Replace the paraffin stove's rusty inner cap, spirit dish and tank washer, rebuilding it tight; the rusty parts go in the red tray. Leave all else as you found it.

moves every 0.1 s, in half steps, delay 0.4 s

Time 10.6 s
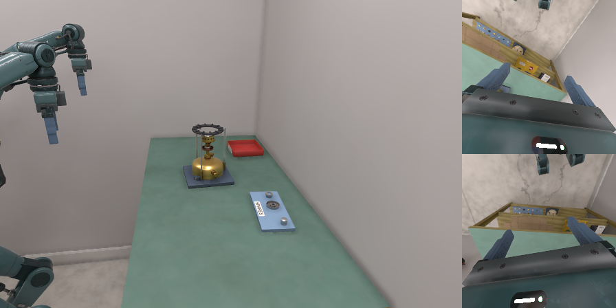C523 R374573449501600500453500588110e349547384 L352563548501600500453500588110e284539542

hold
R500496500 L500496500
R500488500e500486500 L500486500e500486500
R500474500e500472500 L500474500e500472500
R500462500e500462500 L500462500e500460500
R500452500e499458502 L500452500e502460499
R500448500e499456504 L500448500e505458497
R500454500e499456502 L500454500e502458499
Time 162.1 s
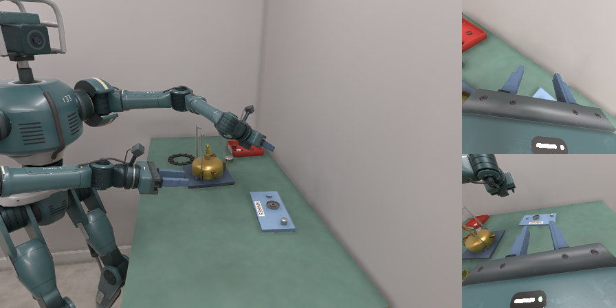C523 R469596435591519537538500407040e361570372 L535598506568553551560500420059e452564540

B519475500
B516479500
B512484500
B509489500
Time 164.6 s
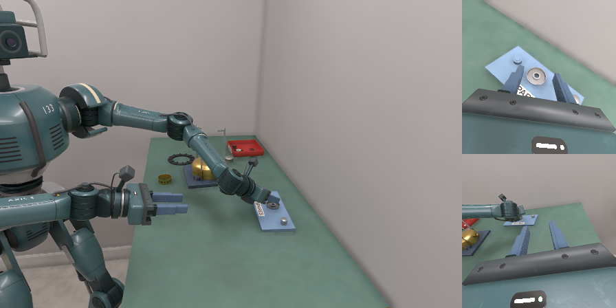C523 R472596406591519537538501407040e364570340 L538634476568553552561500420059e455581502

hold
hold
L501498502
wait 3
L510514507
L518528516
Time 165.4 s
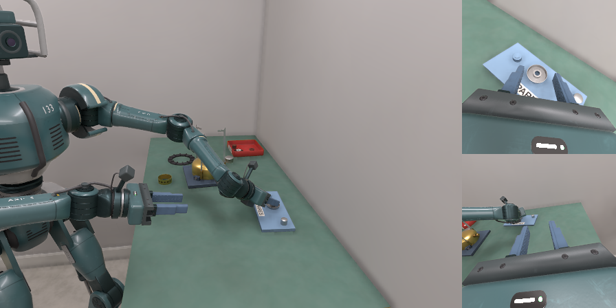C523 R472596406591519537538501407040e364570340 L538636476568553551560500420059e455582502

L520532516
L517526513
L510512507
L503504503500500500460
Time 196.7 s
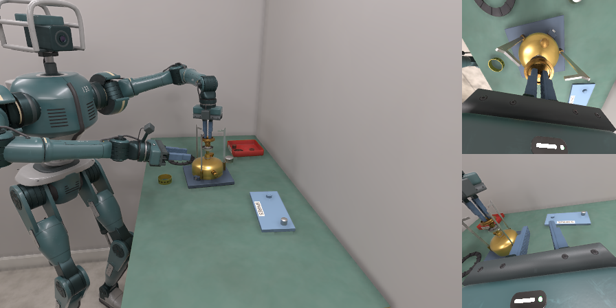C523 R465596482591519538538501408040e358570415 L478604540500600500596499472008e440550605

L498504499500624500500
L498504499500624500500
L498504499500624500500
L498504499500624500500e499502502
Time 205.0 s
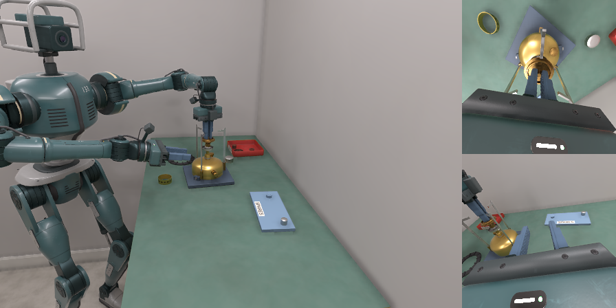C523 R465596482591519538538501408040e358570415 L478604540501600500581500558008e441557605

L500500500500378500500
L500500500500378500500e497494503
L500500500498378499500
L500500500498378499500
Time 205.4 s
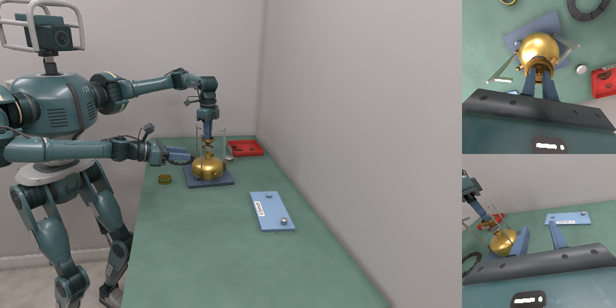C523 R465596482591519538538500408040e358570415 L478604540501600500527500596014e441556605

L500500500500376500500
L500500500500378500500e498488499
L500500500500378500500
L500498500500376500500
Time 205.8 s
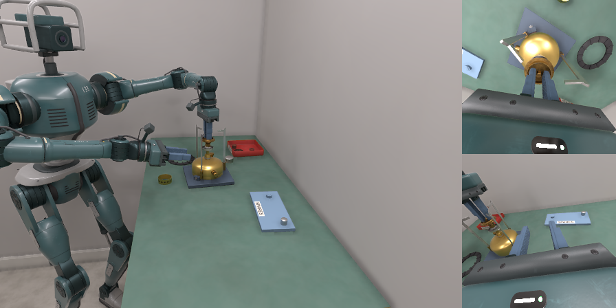C523 R465596482591519538538501408040e358570415 L478604540501600500442501581014e441555605

L500500500500378500500
L500500500500376500500
L500500500500378500500
L500500500500378500500e498492501
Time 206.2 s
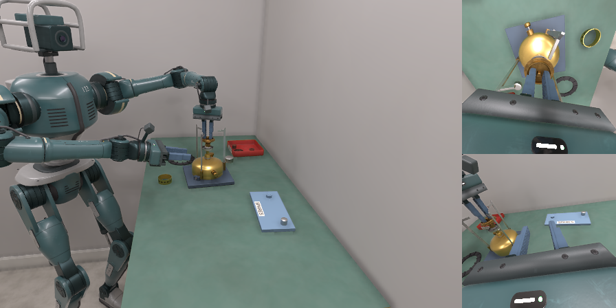C523 R465596482591519538538500408040e358570415 L478604540501600500400501506014e441554605

L500500500500376500500
L500500500500378500500
L500500500500378500500
L500500500500378500500e498490499
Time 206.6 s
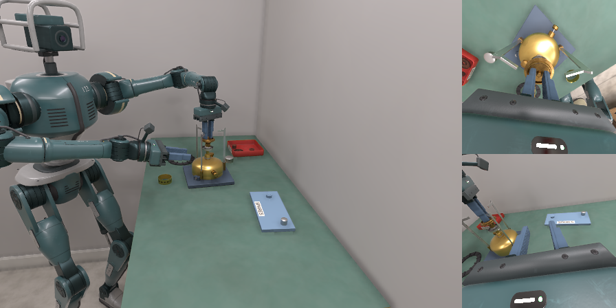C523 R465596482591519538538501408040e358570415 L478604540500600500433500426014e441554605

L500500500500378500500
L498500499500376500500
L498500499500376500500
L500500500500394500486
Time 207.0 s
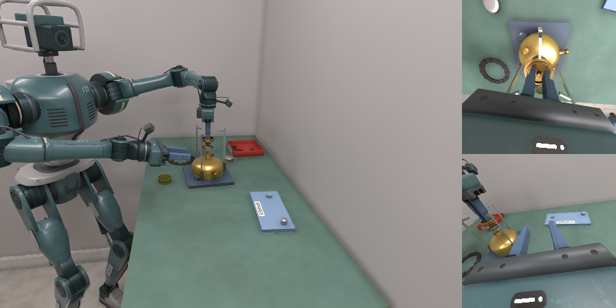C523 R465596482591519538538501408040e358570415 L478604540500600500516500401014e440553605

L502500501500476500500e498494499
L500500500500566500500
L500500500500612500500
L500500500500622500500
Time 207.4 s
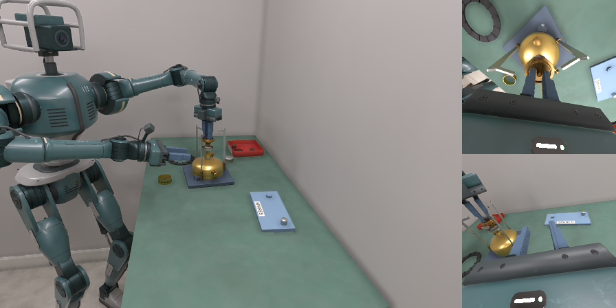C523 R465596482591519538538501408040e358570415 L477604540500600500586500450013e440551605

L500500500500622500500e499500502
L502500501500622500500
L502500501500622500500
L502500501500622500500
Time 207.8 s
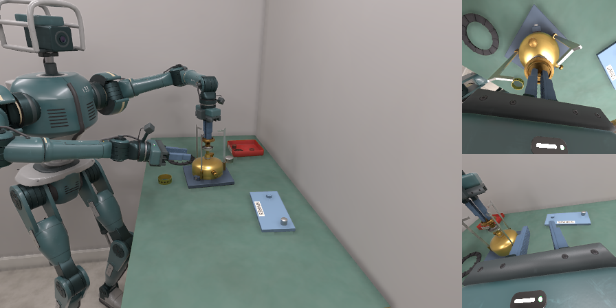C523 R465596482591519538538501408040e358570415 L477604540500600500556500417008e440552605

L500500500501622498500
L501500498499622498500
L501500498500624500500e500500500
L501500498500624500500
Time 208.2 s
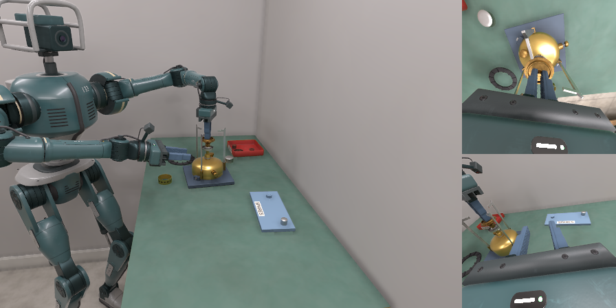C523 R465596482591519538538500408040e358570415 L477604540500600500470500404008e440552605

L501500498500624500500
L501500498500622500500
L501500498500622500500e500502500
L501500498500624500500
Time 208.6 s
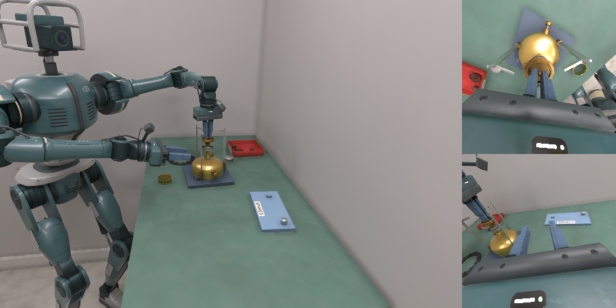C523 R465596482591519538538500408040e358570415 L478604540500600500407500463008e441554605

L499500498500624500500
L499500498500622500500
L498500499500624500500e499502502
L498500499499622502500
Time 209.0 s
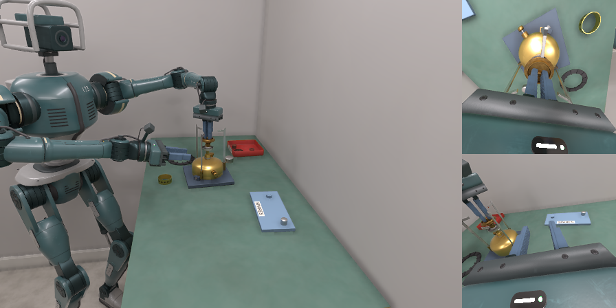C523 R465596482591519538538500408040e358570415 L478604540501600500413500550008e441555605

L498500499499622502500
L498500499500624500500
L498500499500622500500e500500500
L498500499500614500500
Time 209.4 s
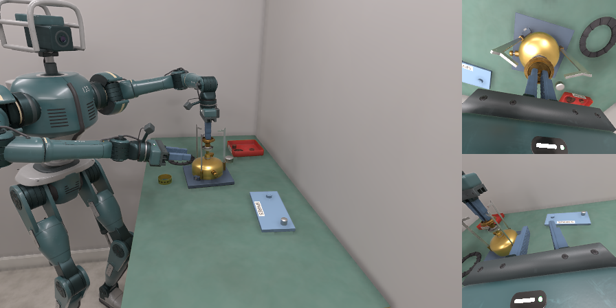C523 R465596482591519538538501408040e358570415 L478604540501600500484500599008e441556605

L498500499500572500500
L500500500500530500500
hold
hold
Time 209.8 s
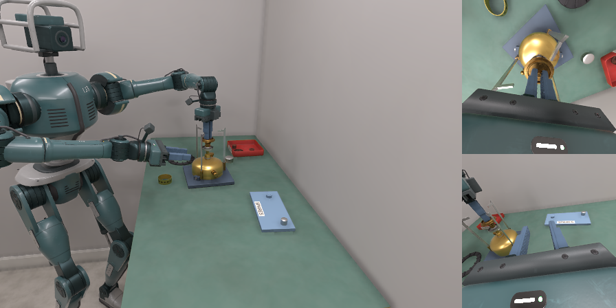C523 R465596482591519538538501408040e358570415 L478604540501600500566500575008e441557605

L499500502500450500510
L500500500500400500506
L500500500499378502500e501494498
L500500500499378502500
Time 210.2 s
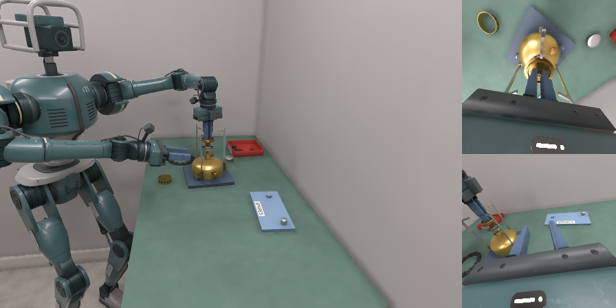C523 R465596482591519538538501408040e358570415 L478604540501600499582500558008e441557605

L500500500500376500500
L500500500500376500500e498492499
L500500500500378500500
L500498500500378500500
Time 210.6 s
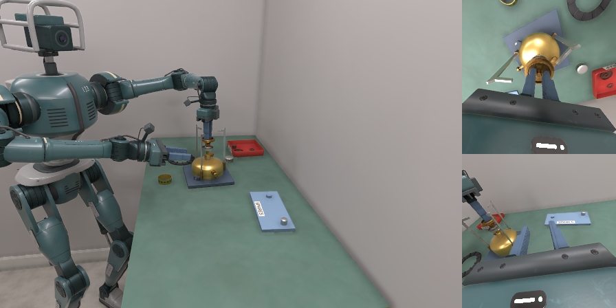C523 R465596482591519538538500408040e358570415 L478604540500600500527500596014e441557605

L500500500500378500500
L500500500500376500500
L500500500500378500500e498490501
L500500500500378500500
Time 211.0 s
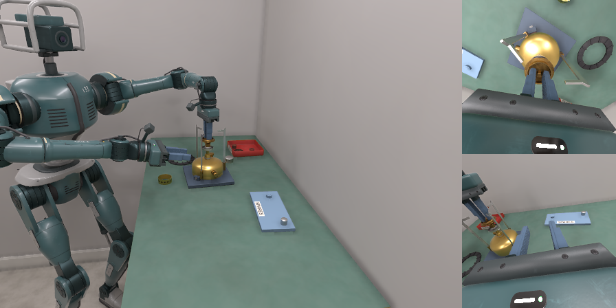C523 R465596482591519538538501408040e358570415 L478604540501600500442500581014e441555605

L500500500500378500500
L500500500500376500500
L500500500500378500500
L500500500500378500500e498492501
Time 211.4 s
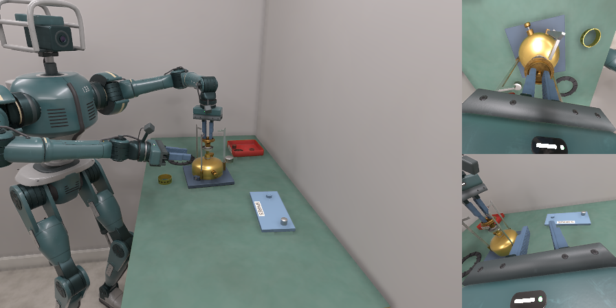C523 R465596482591519538538501408040e358570415 L478604540500600500400500506014e441554605

L500500500500376500500
L500500500500378500500
L498500499500378500500
L500500500500378500500e498492501
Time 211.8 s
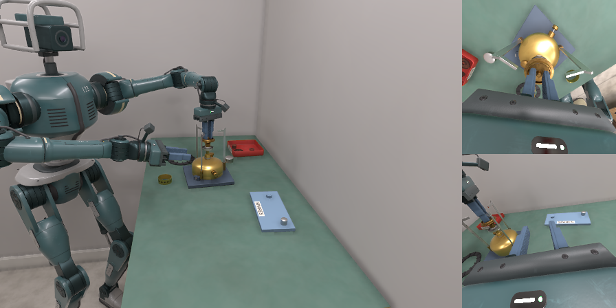C523 R465596482591519538538501408040e358570415 L478604540500600500433500425014e441554605

L500500500500376500500
L500500500500376500500
L500500500500378500500
L500500500500394500486e498490499
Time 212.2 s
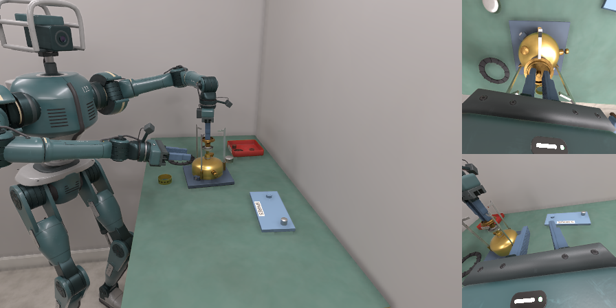C523 R465596482591519538538501408040e358570415 L478604540500600500516500401014e440553605

L500500500500476500500
L500500500500568500500
L500500500500614500500
L500500500500622500500
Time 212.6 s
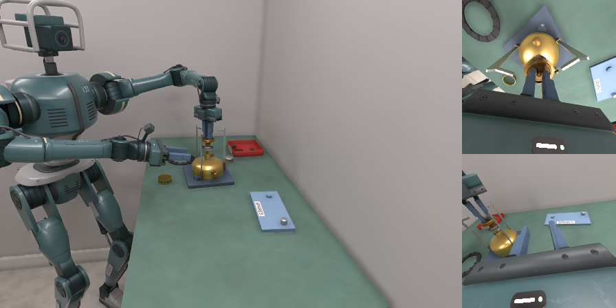C523 R465596482591519538538501408040e358570415 L478604540500600500587500450014e440552605

L500500500500622500500e500502500
L500500500500622500500
L500500500500624500500
L500500500500622500500
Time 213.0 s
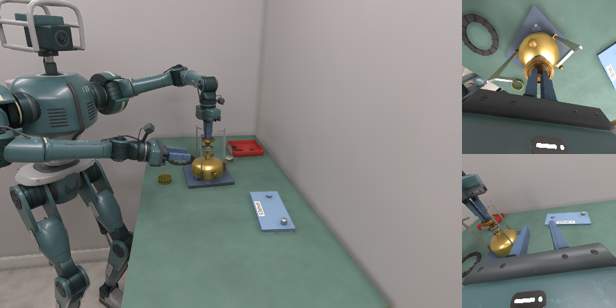C523 R465596482591519538538501408040e358570415 L478604540500600500555500417008e440552605

L500500500500622500500e499502502
L500500500500624500500
L500500500500624500500
L500500500500624500500
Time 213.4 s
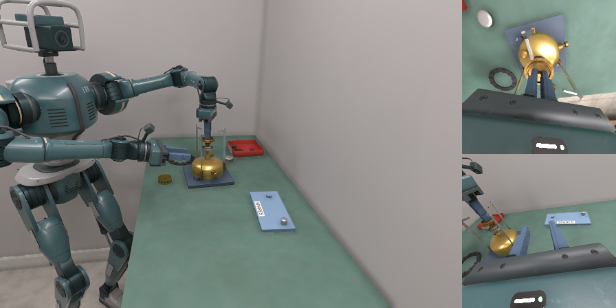C523 R465596482591519538538501408040e358570415 L478604540500600500471500404008e440553605

L500500500500624500500e499502502
L500500500500624500500
L500500500500624500500
L500500500500624500500
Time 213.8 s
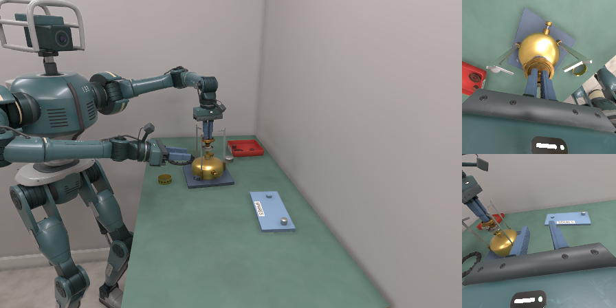C523 R465596482591519538538500408040e358570415 L478604540500600500407500463008e441554605

L500500500500624500500e500500500
L500500500500624500500
L500500500500624500500
L500500500500624500500
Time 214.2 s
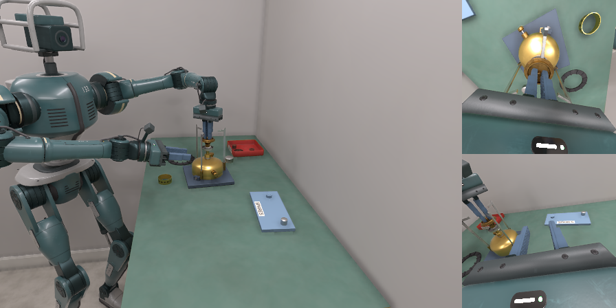C523 R465596482591519538538501408040e358570415 L478604540500600500413500549008e441555605

L500500500500624500500
L500500500500624500500e500500500
L500500500500624500500
L500500500500616500500
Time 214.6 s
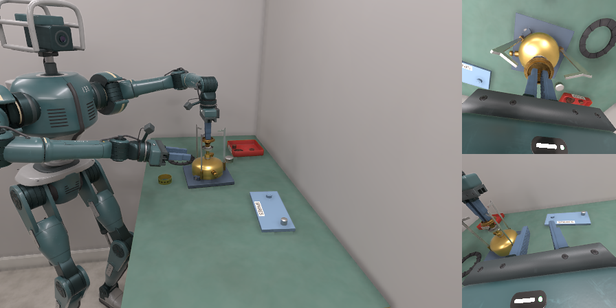C523 R465596482591519538538501408040e358570415 L478604540501600500483500599009e441556605

L500500500500574500500
hold
hold
hold
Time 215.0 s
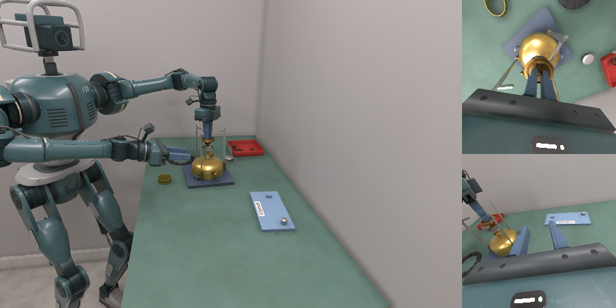C523 R465596482591519538538500408040e358570415 L478604540500600500566500575008e441557605

L500500500500454500510
L500500500500406500506e498490501
L500500500500386500500
L500500500500384500500
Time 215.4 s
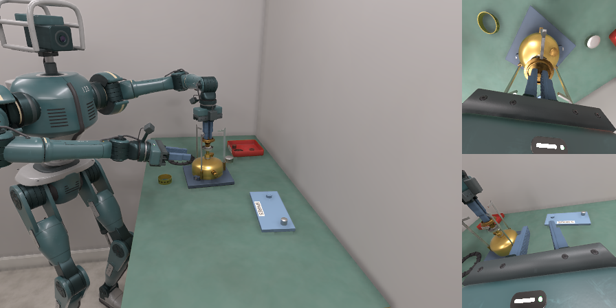C523 R465596482591519538538501408040e358570415 L478604540500600500581500559008e441557605

L500500500500382500500
L500500500500382500500
L500500500500384500500e498492501
L500500500500384500500
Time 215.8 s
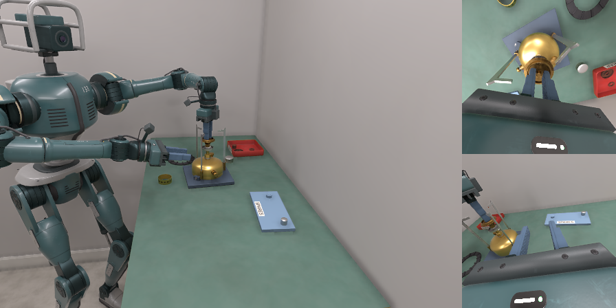C523 R465596482591519538538501408040e358570415 L478604540501600500530500595014e441556605

L500500500500384500500
L500500500500398500486
L500500500500478500500
L500500500500564500500
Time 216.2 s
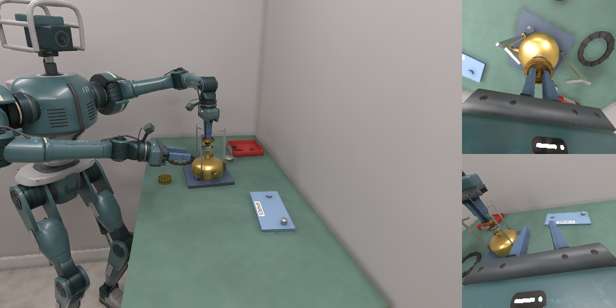C523 R465596482591519538538501408040e358570415 L478604540500600500448500585014e441555605

L500500500500608500500e499500502
L500500500500616500500
L500500500500618500500
L500500500500618500500
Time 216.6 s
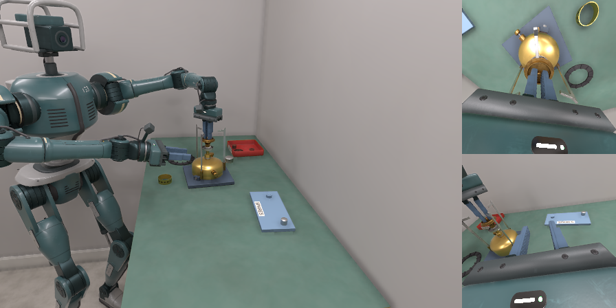C523 R465596482591519538538501408040e358570415 L478604540500600500419500559009e441555605

L500500500500618500500e500500500
L500500500500618500500
L500500500500618500500
L500500500500610500500
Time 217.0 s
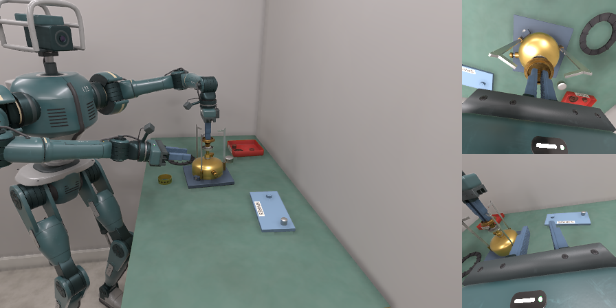C523 R465596482591519538538500408040e358570415 L478604540501600500489500599008e441556605

L500500500500572500500
hold
hold
hold
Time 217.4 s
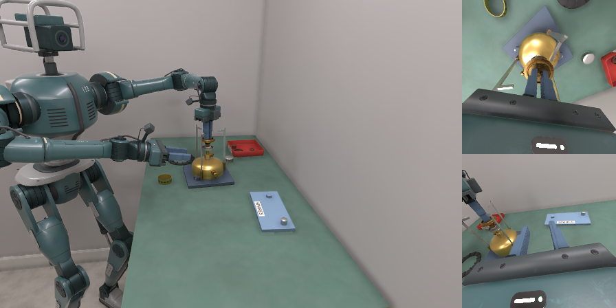C523 R465596482591519538538501408040e358570415 L478604540500600500567500574008e441557605

L500500500500500500510
L500500500500500500506
hold
hold
L500494500
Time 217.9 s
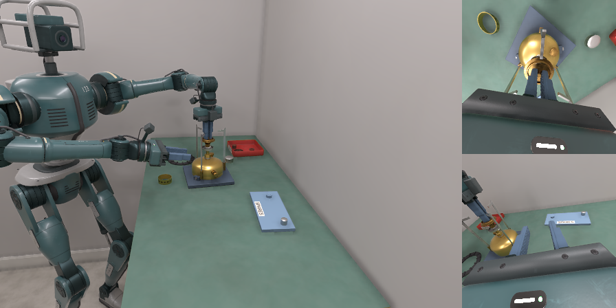C523 R465596482591519538538501408040e358570415 L478604540500600500581500558008e441557605

L500486500
L500486500500492500503
L500492500500474500500
L500498500500450500508e498490501
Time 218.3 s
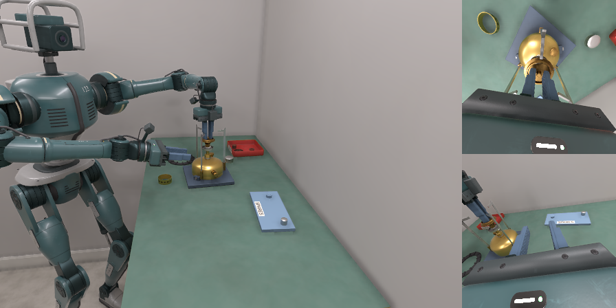C523 R465596482591519538538501408040e358570415 L478604540500600500581500558014e441557605

L500500500500428500500
L501500498500414500508
L500500500500406500500
L500500500500404500507
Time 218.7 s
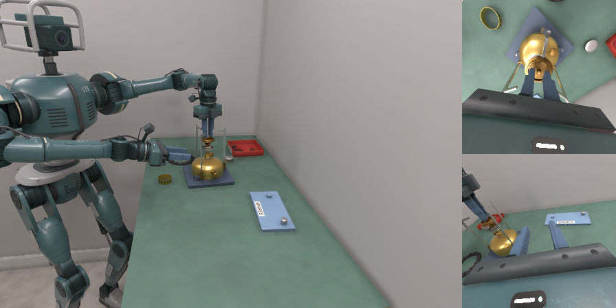C523 R465596482591519538538501408040e358570415 L478602540500600500573500568022e441557605

L500500500500406500500
L500500500500420500503
L500500500500440500500e498492501
L500500500500464500512
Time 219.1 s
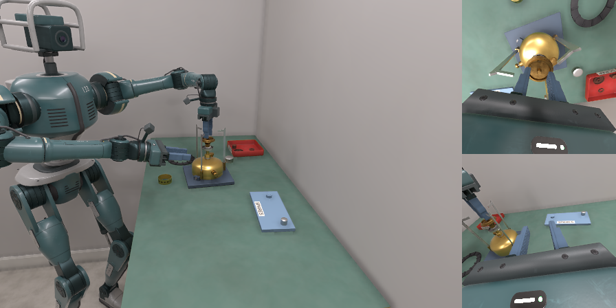C523 R465596482591519538538501408040e358570415 L478602540501600500518500598038e441555605

L500500500500484500500
L500500500
hold
hold
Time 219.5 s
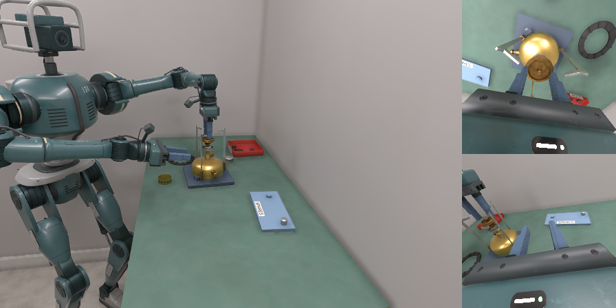C523 R465596482591519538538501408040e358570415 L478602540501600500466500594048e441555605

hold
L500504500
L500510500
L500514500
L500512500
L500508500
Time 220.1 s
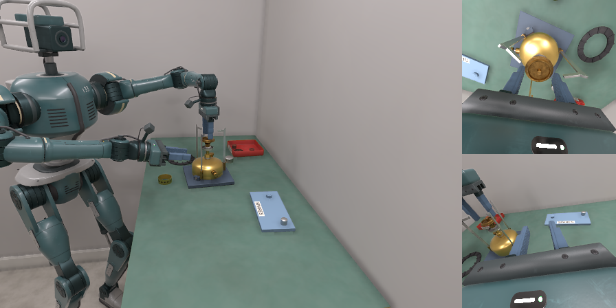C523 R465596482591519538538501408040e358570415 L478602540501600500463500593056e441554605

hold
L500502500500500500460
L500500500500500500460
L500500500500500500460
